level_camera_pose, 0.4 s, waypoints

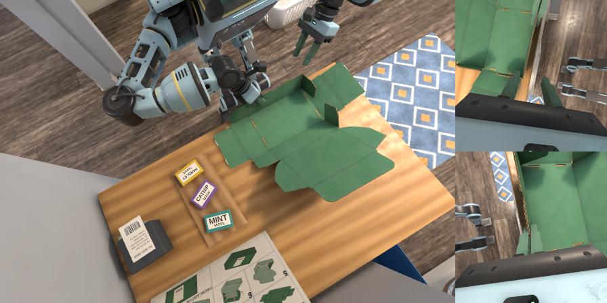R 68 683 374, 55 84 1, 46 -29 -84, 3. L 201 602 485, -29 88 -39, -47 22 85, 44. Base. Camera 1581, -8 96 26, 100 8 0
R517671344555584501546471416003 L550651371471588461453522585044 B500500500

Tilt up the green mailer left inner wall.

R517671343554584501546471416000 L542668359472585455453529584044
